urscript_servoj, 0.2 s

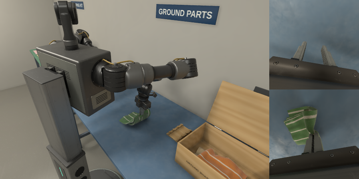R joints 88 31 -118 132 -62 -23 18, 357 -187 109, 3 13 -99, -23 -96 -13, 3. L joints 97 32 -124 132 -62 -16 95, 369 233 132, 0 0 -100, 100 0 0, 45. Torso joints 870. Base. Camera -370 -711 803, 68 54 -49, 62 -79 -1
servoj([1.5279, 0.5488, -2.0530, 2.3052, -1.0746, -0.4015, 0.3173]) # right
rq_move(247) # right
servoj([1.6875, 0.5526, -2.1724, 2.3034, -1.0877, -0.2755, 1.6517]) # left
rq_move(151) # left
set_torso([0.870])
set_base([0.000, 0.000, 0.0000])

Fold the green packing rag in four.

servoj([1.4634, 0.6475, -2.0662, 2.2876, -1.0149, -0.4642, 0.1808]) # right
rq_move(255) # right
servoj([1.6863, 0.5510, -2.1728, 2.3032, -1.0880, -0.2767, 1.6531]) # left
